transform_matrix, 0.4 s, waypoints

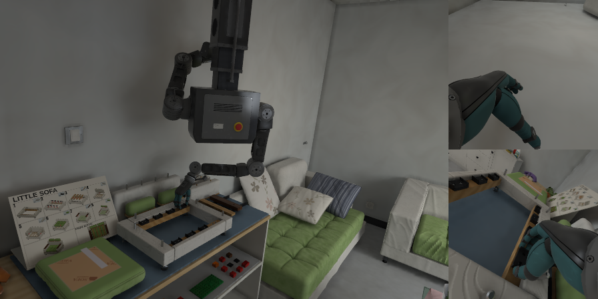R 80 163 119, -1 -1 -100, -56 83 0, 40, tips 16 20 124, 23 75 125, 6 75 124, -10 43 56. L 529 -138 911, 67 51 -54, -71 65 -27, 96, tips 15 12 123, 21 -106 124, 4 -106 125, -13 -107 122. Base. Camera -1442 463 864, 92 -31 -25, -30 -95 9
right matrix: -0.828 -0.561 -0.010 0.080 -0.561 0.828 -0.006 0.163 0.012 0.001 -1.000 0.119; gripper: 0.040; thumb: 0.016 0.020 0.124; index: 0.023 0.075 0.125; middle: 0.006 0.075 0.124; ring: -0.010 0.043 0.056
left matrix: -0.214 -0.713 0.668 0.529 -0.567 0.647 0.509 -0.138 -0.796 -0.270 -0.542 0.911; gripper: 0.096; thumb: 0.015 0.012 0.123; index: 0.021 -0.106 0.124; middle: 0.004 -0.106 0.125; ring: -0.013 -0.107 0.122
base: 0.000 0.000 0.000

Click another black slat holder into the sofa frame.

right matrix: -0.827 -0.562 -0.004 0.080 -0.562 0.827 -0.002 0.162 0.005 0.001 -1.000 0.110; gripper: 0.025; thumb: 0.017 0.044 0.118; index: 0.022 0.063 0.123; middle: 0.006 0.065 0.122; ring: -0.010 0.042 0.056
left matrix: -0.225 -0.715 0.661 0.529 -0.571 0.647 0.505 -0.138 -0.789 -0.264 -0.555 0.912
base: 0.000 0.001 0.000
